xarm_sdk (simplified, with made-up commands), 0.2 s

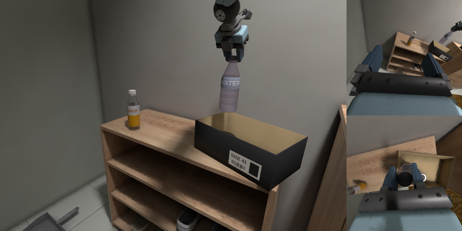R 397 -837 371, 30 -51 -80, -86 -51 -1, 33. L 560 65 345, 54 -84 -7, -82 -54 19, 94. Camera -219 -356 408, 88 -35 -34, -37 -93 1
right.set_servo_cartesian([397.4, -836.9, 370.9, -179.6, -36.4, -59.8])
right.set_gripper_position(301)
left.set_servo_cartesian([559.7, 64.9, 344.8, 110.5, -78.6, 12.4])
left.set_gripper_position(850)

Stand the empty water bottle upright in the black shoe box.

right.set_servo_cartesian([356.9, -867.9, 369.9, -179.9, -36.5, -59.8])
right.set_gripper_position(289)
left.set_servo_cartesian([559.6, 64.9, 344.9, 110.6, -78.6, 12.4])
